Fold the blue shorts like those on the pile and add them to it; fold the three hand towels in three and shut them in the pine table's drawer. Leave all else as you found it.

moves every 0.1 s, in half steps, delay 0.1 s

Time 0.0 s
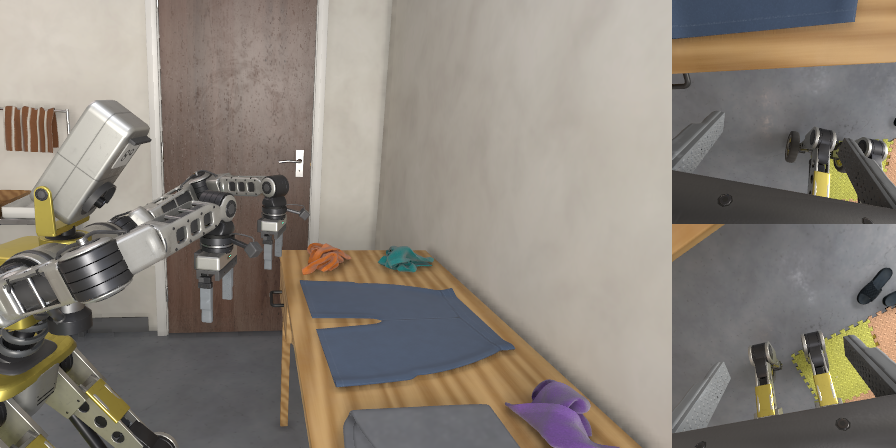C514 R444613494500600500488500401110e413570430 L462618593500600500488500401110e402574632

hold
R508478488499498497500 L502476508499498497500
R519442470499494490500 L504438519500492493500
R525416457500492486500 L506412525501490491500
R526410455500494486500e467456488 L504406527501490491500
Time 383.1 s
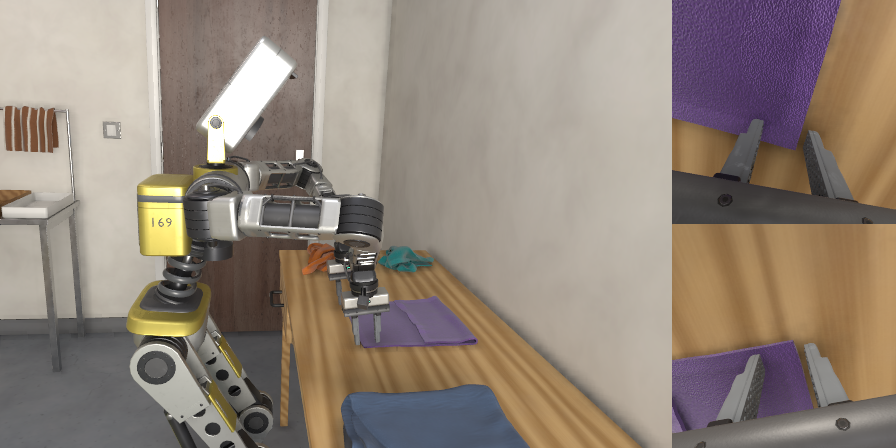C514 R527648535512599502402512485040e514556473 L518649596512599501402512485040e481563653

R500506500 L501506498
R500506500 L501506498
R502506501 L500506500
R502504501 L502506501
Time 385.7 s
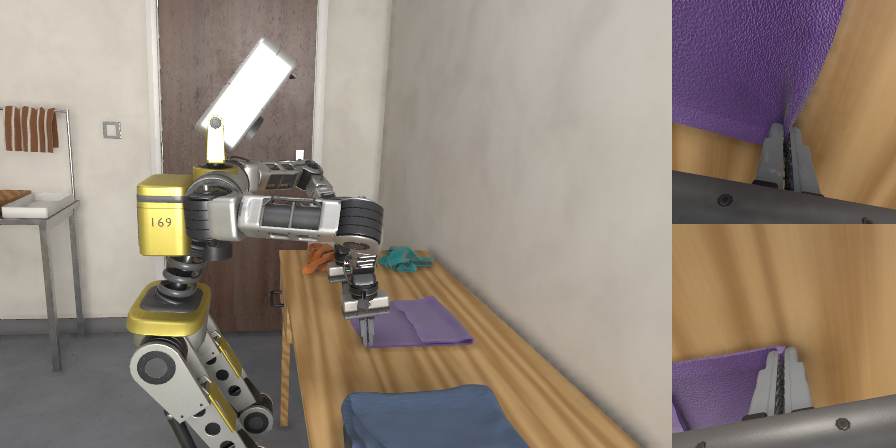C514 R528650535513599502402513485004e514558473 L518650596513599502402513486004e481564652

R518478502 L517478506499498502500
R522468502 L525470506
R522466502 L523466505
R522466502 L521466504
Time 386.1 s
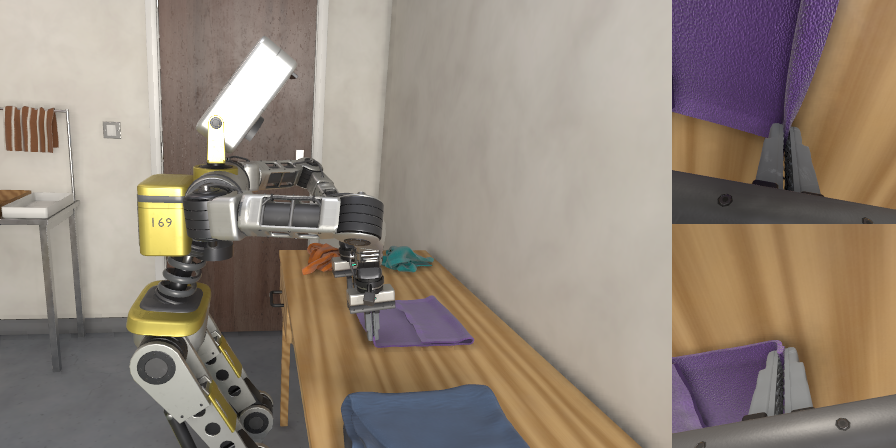C514 R532644536512599502402512485004e514555473 L522644597512599501402512485004e481561653

R524466503 L523468505
R526468504 L526470504
R528470504 L528470504
R531470503 L533470504501500498500
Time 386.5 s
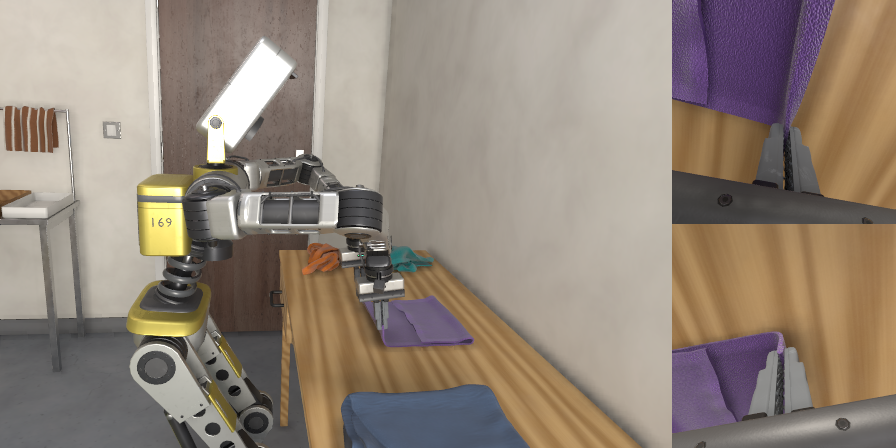C514 R538636537512599502402512485004e514552473 L529636598512599501402512485004e481558652

R532470506 L532470506
R532470506 L532470506
R532470506499500497500 L533470504501500498500
R533470504 L531470503
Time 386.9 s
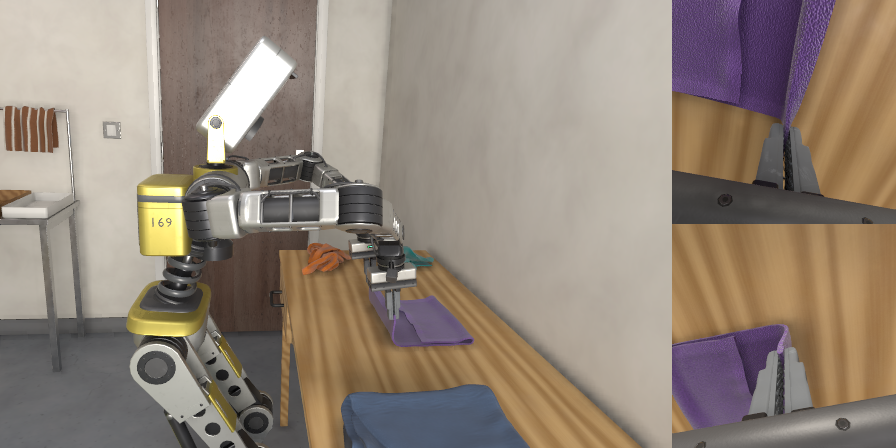C514 R544630538512599501402512485004e514550474 L535631599513599502402513485004e483556651

R533472504501500498500 L530472505501500498500e505482492
R536482504502500497500 L536480506500500496500
R539492506502500494500 L541490507502500494500
R542496505500500493500 L543496506502500494500
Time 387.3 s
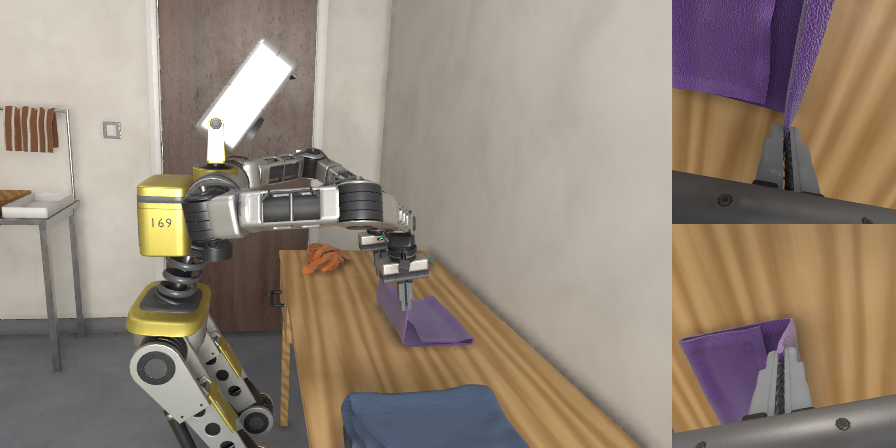C514 R552626539515599502402515485004e514549476 L543626600515599502402515485004e485554648

R542496505500500493500 L542496508500500493500
R542494505502500494500 L542494505500500493500
R541496507502500494500 L541496507502500494500
R539506506500500493500 L539506506502500494500
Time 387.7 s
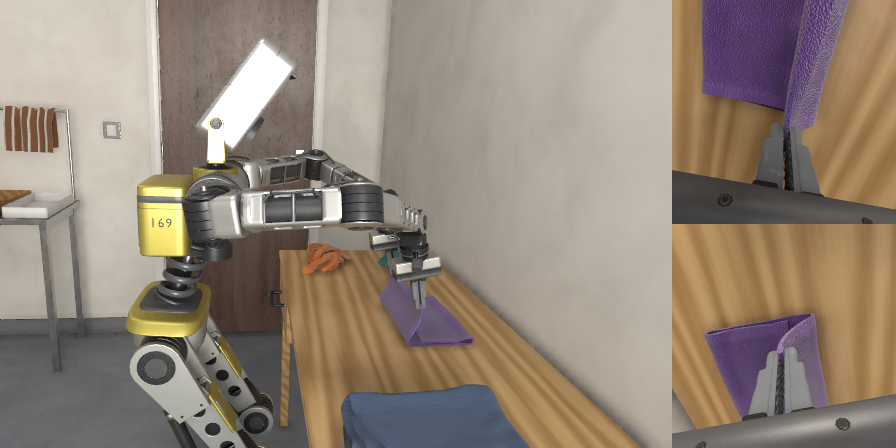C514 R561625540519598503403519485004e515551480 L552625602519598503403519485004e487555645

R537518505 L535518505502500494500
R535522505500500496500 L535522505502500494500
R535522505502500494500 L535522505502500494500
R533522504502500494500 L535520505502500494500e511508483
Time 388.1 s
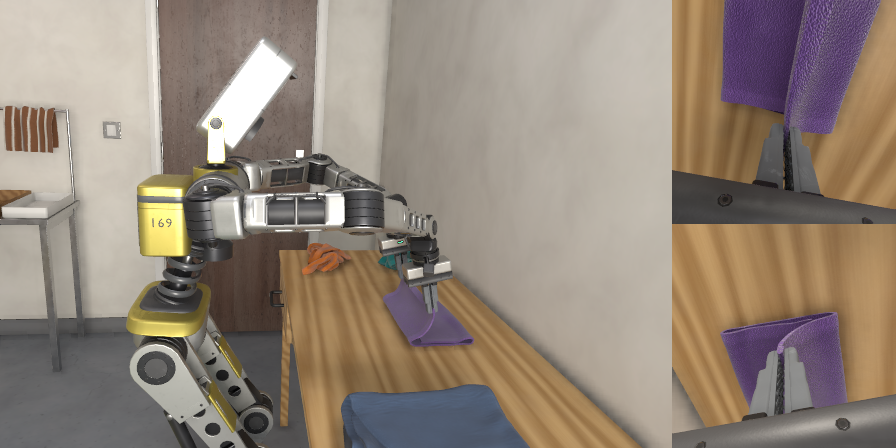C514 R569629542522597503404522485004e516555484 L559629603523597504404523485004e490558642

R534520503502500494500 L533522504502500494500
R535520505502500494500 L535522505500500496500
R535522505500500493500 L535522505500500496500
R533526504 L532524506502500494500
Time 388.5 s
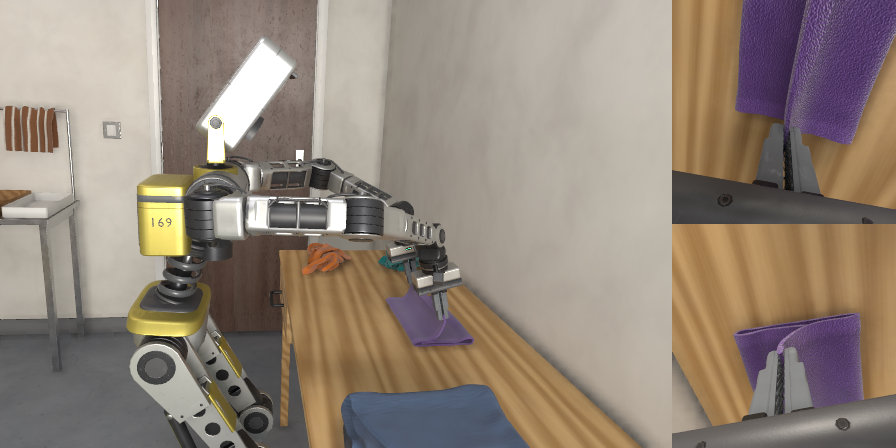C514 R576634543526596504405526486004e516560489 L567634604526597504405526485004e493561637

R531530503500500496500 L532528506500500493500
R530532505502500494500 L532532506502500494500
R532532506502500494500 L531532503502500494500
R533530504502500494500 L531532503502500494500
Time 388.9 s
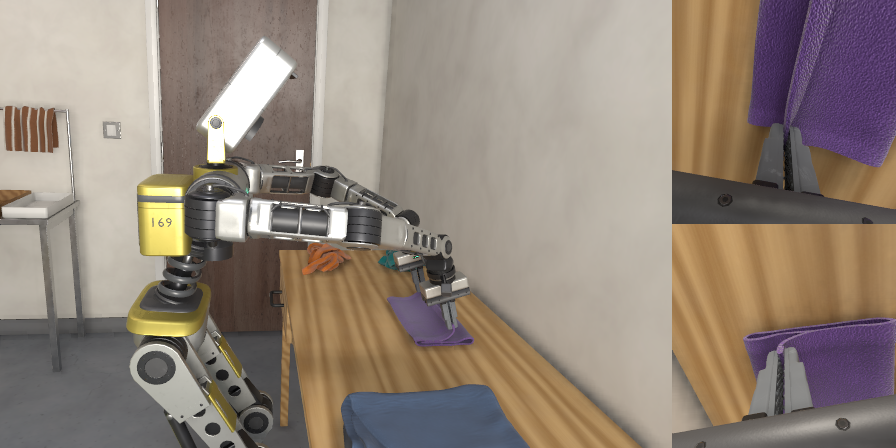C514 R583641544529596504405529486004e516566495 L573641605530595505406530485004e495566632

R530528505502500494500 L529530507500500496500
R518518502 L518518505
R507506500499500497500
L500498500
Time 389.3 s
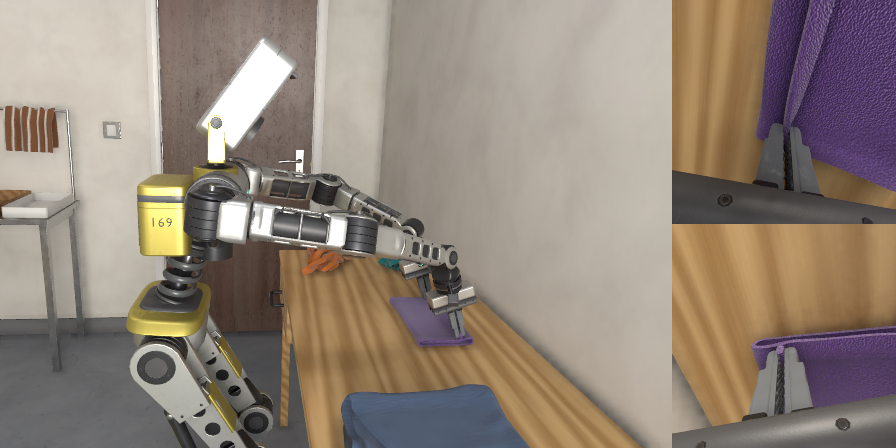C514 R587645544531595505406532486004e515571500 L577645606531595505406532485004e496570628

hold
R500500500500500500518 L500500500500500500518
L501498498
R502496501 L503496499499500497500
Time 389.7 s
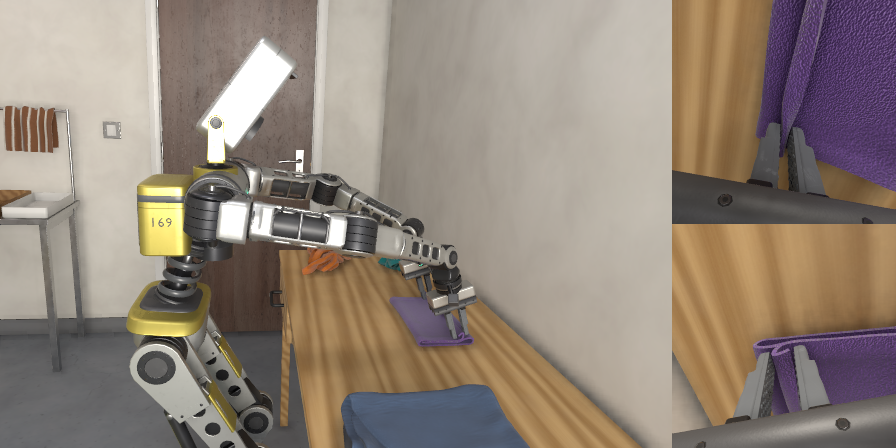C514 R587645544531595505406532486022e515571500 L577645606531595505406532485022e496570628

R502496501 L504494498
R502494501499500497510 L503494499501500498510
R504496500 L504494498501500498500
R507496500500500496500 L506494499500500496500
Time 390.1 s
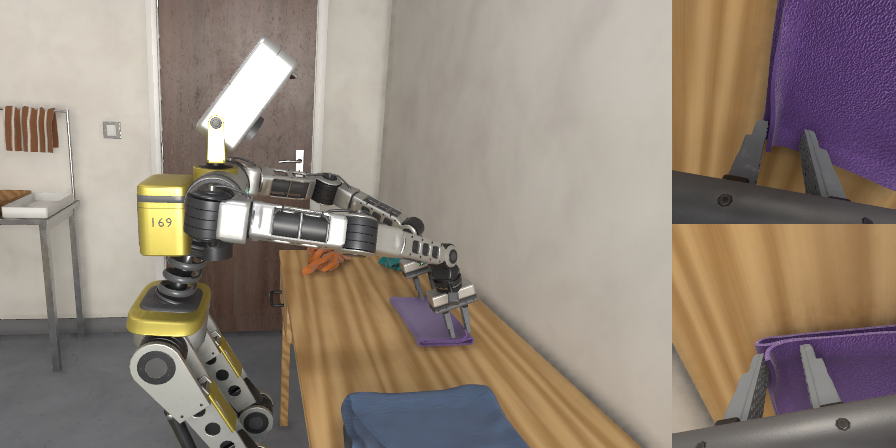C514 R588644544533594505407533486032e515570500 L578643606533594505407533485032e496569629

R506496502500500496500 L509494501500500496500
R507494500500500496500 L508494503500500496500
R509488501502500494500 L509490501502500494500
R511482502502500494500 L511484502502500494500
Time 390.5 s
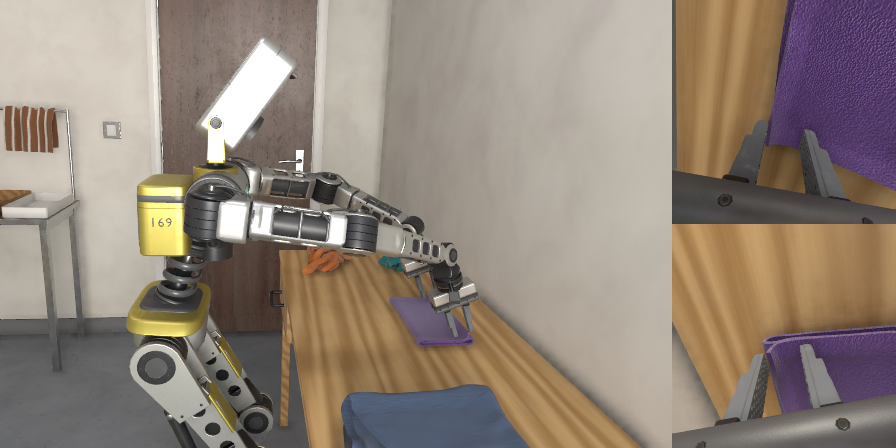C514 R589642545536593505408537486032e515569499 L580642606536593506408537486032e496569629

R512480503502500494500 L512480500500500493500
R511480502502500494500 L511478502500500493500e498482506
R504468500500500496500 L504470500
R498456499 L498456499
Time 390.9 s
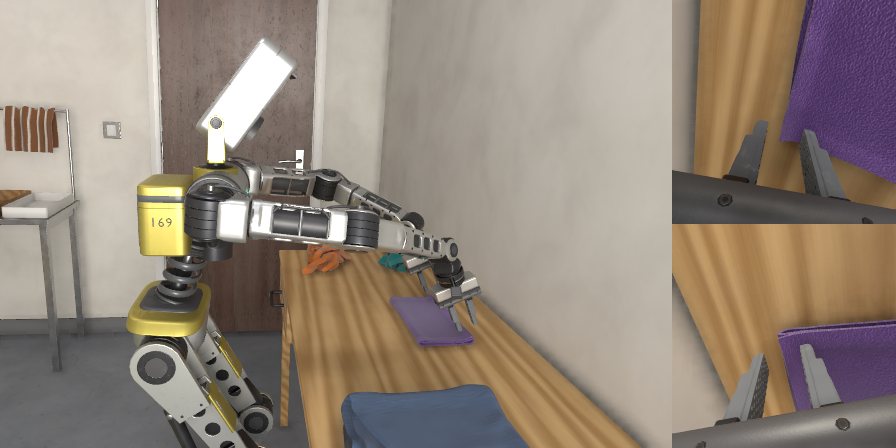C514 R591637545540591506410541486032e515566498 L582637606540591506410541486032e496565630

R496452500 L496452500
R493450500499500502513 L493450500500500500513
R479444499499500509500 L479444496500500507500
R465436495498500515500e499452483 L464436496498500515500
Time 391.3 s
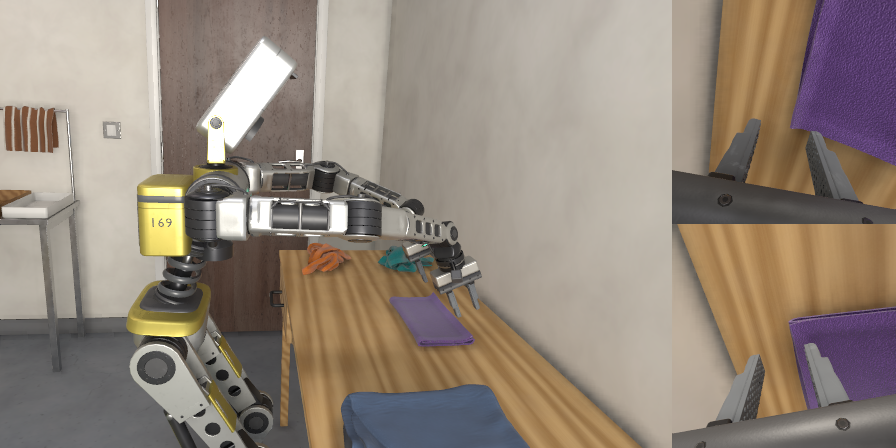C514 R589626545538592505409538486045e516559494 L579626606539592506409539486045e495559633

R459432493498500518500e498448485 L459430493497500519500
R458432495498500518500 L458432495497500519500
R458432495497500519500 L458432495497500519500
R461436494497500519500 L461436494498500518500e491460504
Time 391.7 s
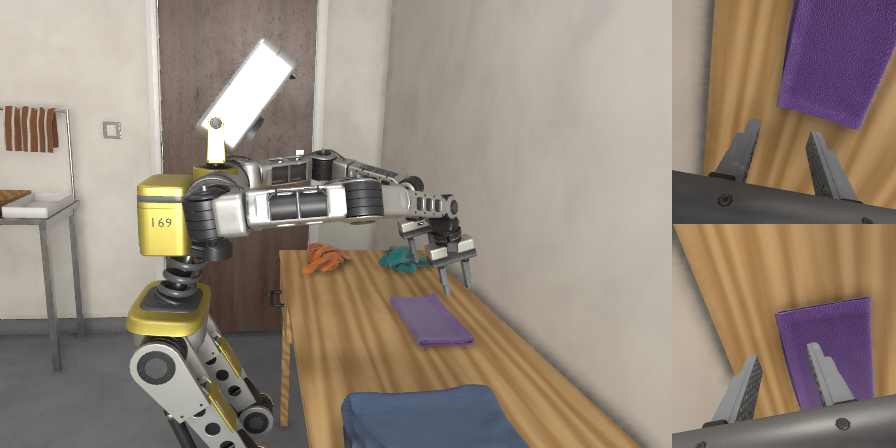C514 R579609543524597503404524485045e515549491 L569609604524597504404524485045e493551636

R474460496 L474460496
R491486499 L492488497500500504500
R500500500 L500502500
hold
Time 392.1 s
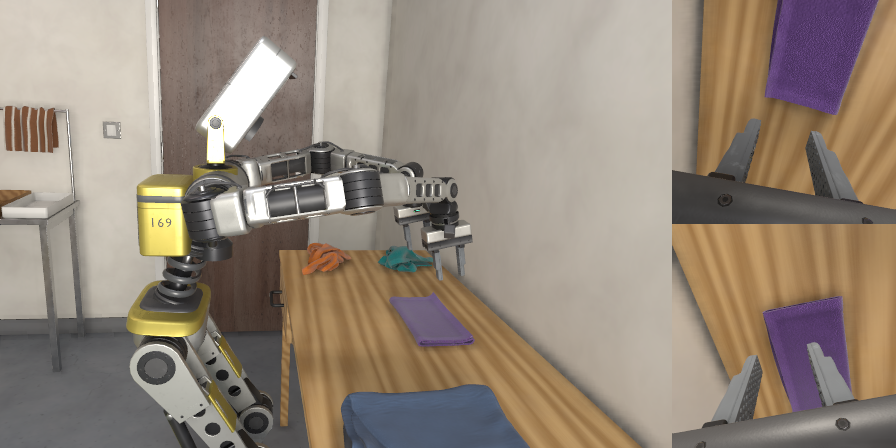C514 R577605543521598503403521485045e515546490 L567605604521598503403521485045e492548636

L498502506501500498495
L494508532504498483500
L487516561505498470500
L481518575506498464500
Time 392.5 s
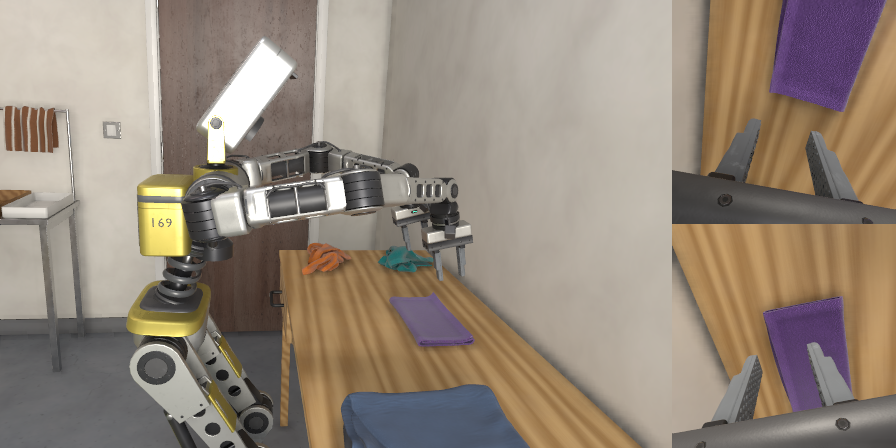C514 R577606543521598503403521485045e515546490 L566607611532595506407532485045e487548644

L481516575506496464500
L482516574506496464500
L482516574506496464500e435514558
L482516574506496464500
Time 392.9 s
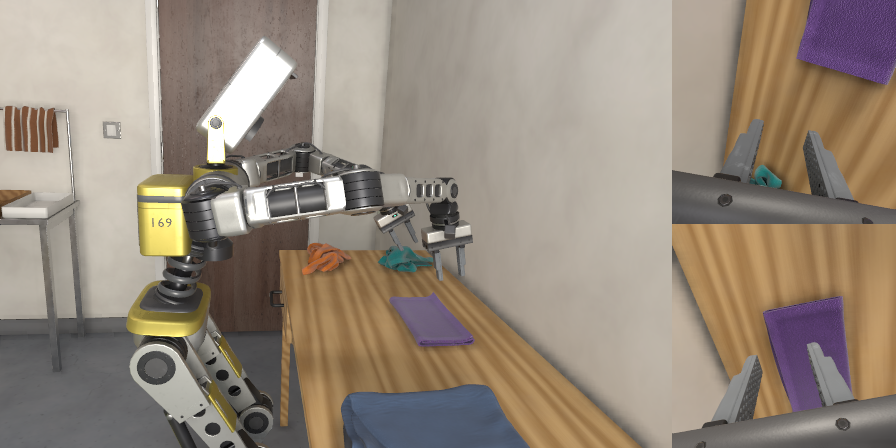C514 R577606543521598503403521485045e515546490 L562611627556582512419557484040e472551660

L482514574508498465500
L479516574508498465500
L479514574506496464500
L479514574506496464500
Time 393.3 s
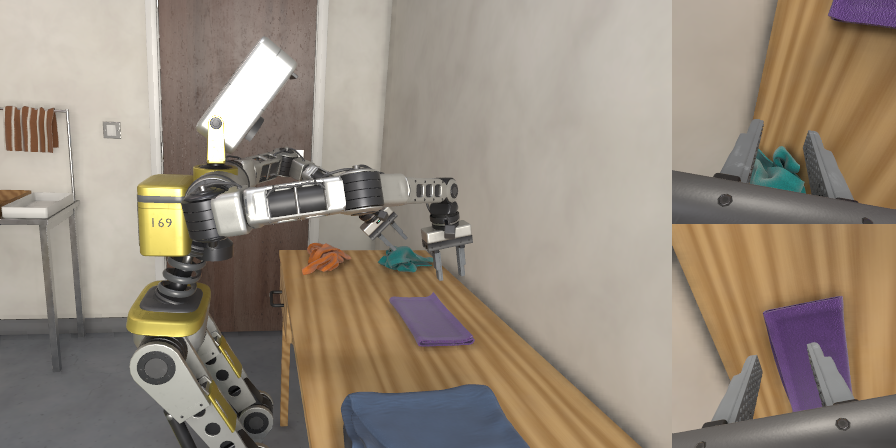C514 R577606543521598503403521485045e515546490 L557614643575564517438577486040e456558669

L482512569507496467500
L489506543505498477500
L496500514e479526503
Le487532501
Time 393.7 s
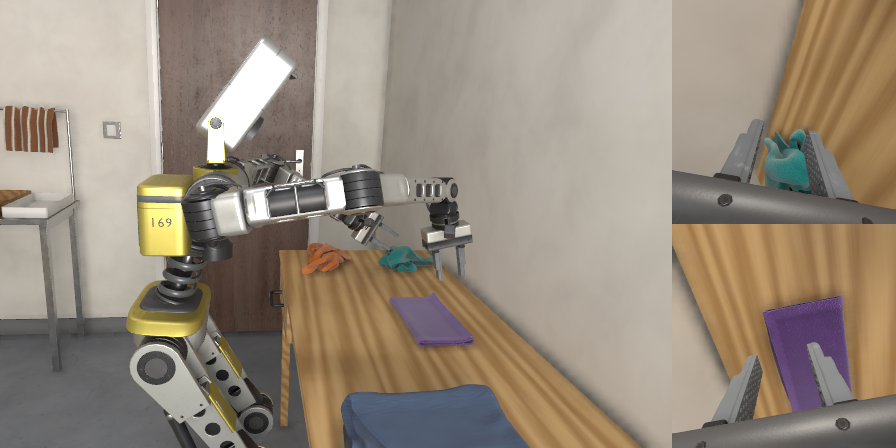C514 R577605543521598503403521485045e515546490 L554615652585549520452587488040e447564672

Le490528501
Le493522500
Le494524498
Le491524499
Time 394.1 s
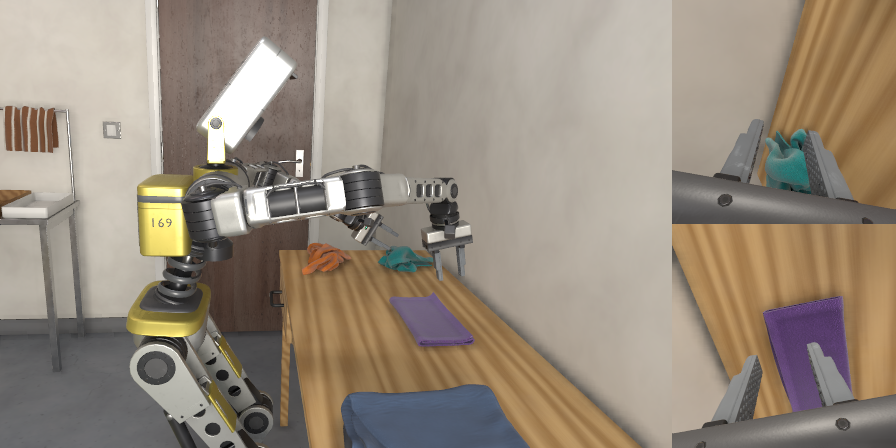C514 R577605543521598503403521485045e515546490 L554615652584550520452587488040e445570672

Le492528497
Le492526497
Le492526497
Le493528496
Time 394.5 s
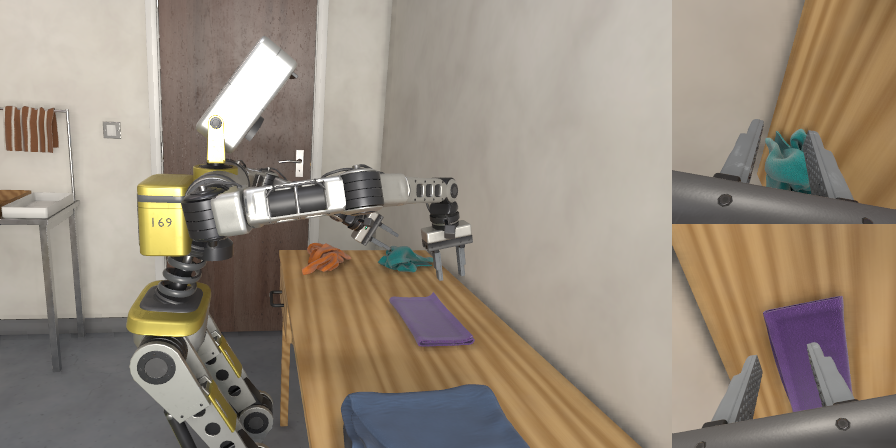C514 R577606543521598503403521485045e515546490 L554615652584550520452587488040e444575672

Le492530495
Le493530493
Le494534491
Le492538490
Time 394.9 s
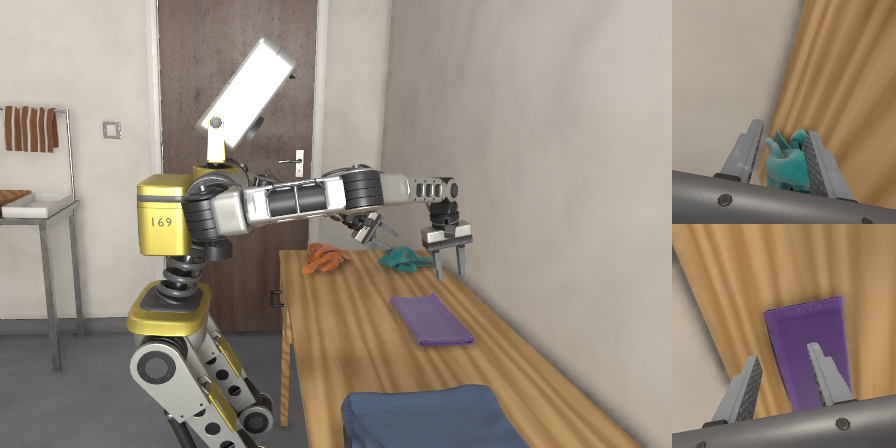C514 R577606543521598503403521485045e515546490 L554615652584550520452587488040e442582670

Le493538488
Le494538487
Le495544482
L481500514500500500496e474522496
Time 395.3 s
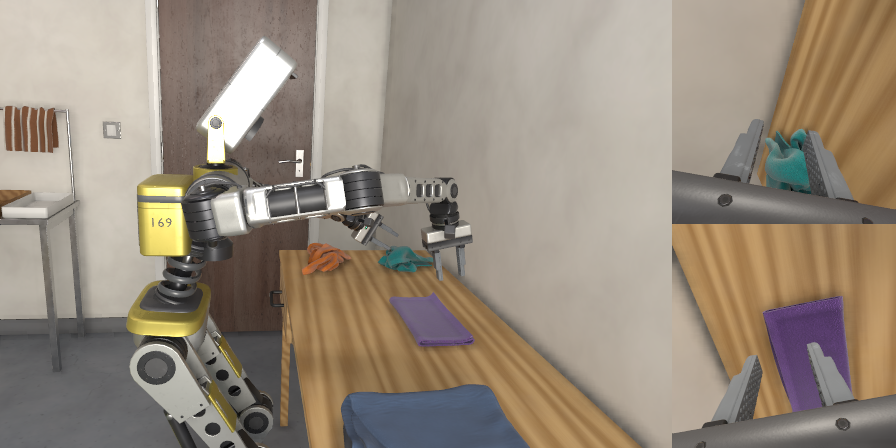C514 R577606543521598503403521485045e515546490 L554615652584550520452587488040e441591667

L446502537
L422500552
L417498556
L422498552
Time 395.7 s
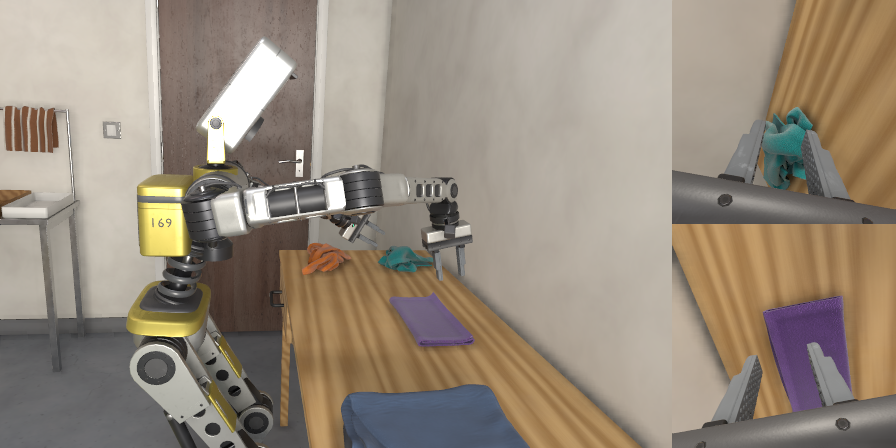C514 R577605543521598503403521485045e515546490 L540615662584549520452587488036e426576673

Re500500500 L427502544e480326509
L427502541e487358491
L421500554
L416502558
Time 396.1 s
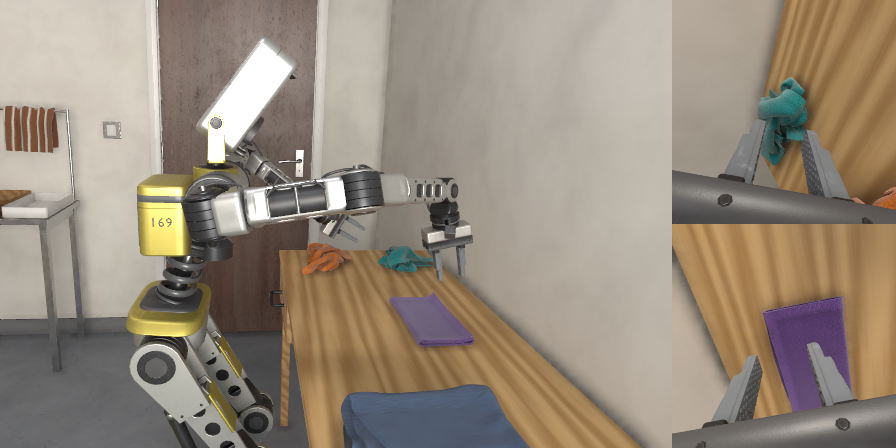C514 R577606543521598503403521485045e515546490 L521615673585550520452587489036e420545673

L414502557
L415502555
L415502555
L414508550e423504475
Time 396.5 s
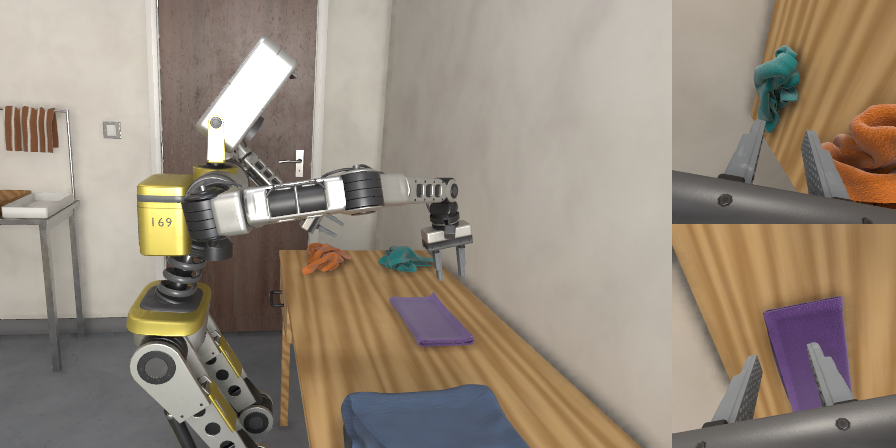C514 R577606543521598503403521485045e515546490 L503615685584550520452587488036e406539668

L410524530e426512474
L407538512e435512475
L408542503e456502479
L408542503e477488483
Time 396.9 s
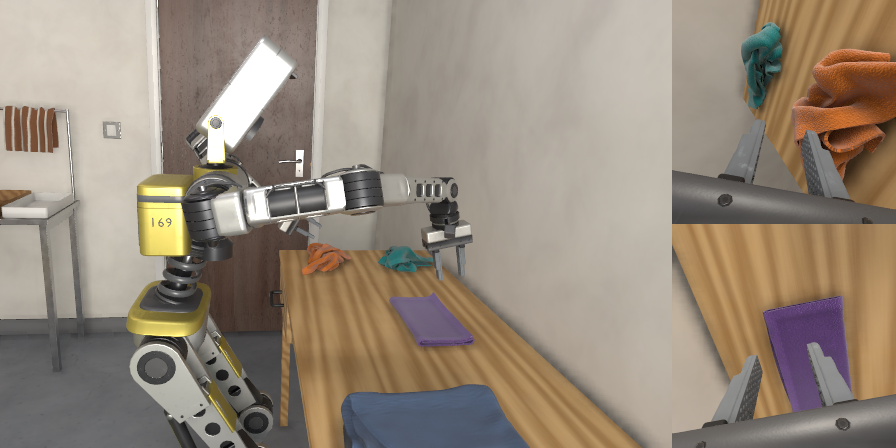C514 R577605543521598503403521485045e515546490 L485622688584550521452587488036e393541663

L406542502e490484489
L405542504e497486493
L407540505e501494498
L414544497
